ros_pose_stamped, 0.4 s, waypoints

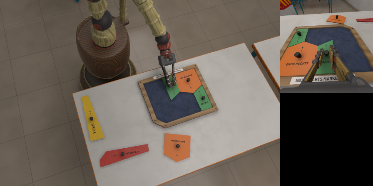R 574 148 45, 78 -23 -58, -28 -96 0, 22. Base. Camera 896 -401 1346, -27 25 -93, 57 82 6
pose: {position: {x: 0.5744, y: 0.1477, z: 0.0453}, orientation: {x: 0.880, y: -0.125, z: 0.454, w: 0.065}}
gripper: {position: 0.0218}
base: {forward: 0.0000, left: 0.0000, turn_left: 0.000}

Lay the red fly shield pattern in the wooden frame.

pose: {position: {x: 0.5745, y: 0.1481, z: 0.0457}, orientation: {x: 0.880, y: -0.126, z: 0.453, w: 0.062}}
gripper: {position: 0.0364}
base: {forward: -0.0001, left: -0.0001, turn_left: 0.000}
